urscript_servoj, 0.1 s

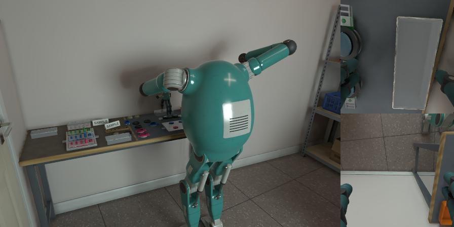R joints 72 127 -71 137 105 -69 -62, 251 -422 221, 0 -1 -100, 0 100 -1, 126, tips 0 -75 146, 12 74 147, -12 74 147. L joints 73 26 -57 71 -117 90 54, 528 56 44, 1 0 -100, 100 -1 1, 109, tips 0 64 146, 12 -63 147, -12 -63 147. Torso joints 471. Base. Camera -1058 795 722, 83 -41 -38, -44 -90 1
servoj([1.2551, 2.2126, -1.2318, 2.3949, 1.8345, -1.2077, -1.0751]) # right
rq_move(0) # right
set_thumb([0.000, -0.075, 0.146]) # right
set_index([0.012, 0.074, 0.147]) # right
set_middle([-0.012, 0.074, 0.147]) # right
servoj([1.2779, 0.4457, -1.0031, 1.2387, -2.0336, 1.5792, 0.9437]) # left
rq_move(34) # left
set_thumb([0.000, 0.064, 0.146]) # left
set_index([0.012, -0.063, 0.147]) # left
set_middle([-0.012, -0.063, 0.147]) # left
set_torso([0.471])
set_base([0.000, 0.000, 0.0000])

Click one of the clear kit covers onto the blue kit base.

servoj([1.2727, 0.4415, -1.0075, 1.2298, -2.0379, 1.5691, 0.9395]) # left
rq_move(32) # left
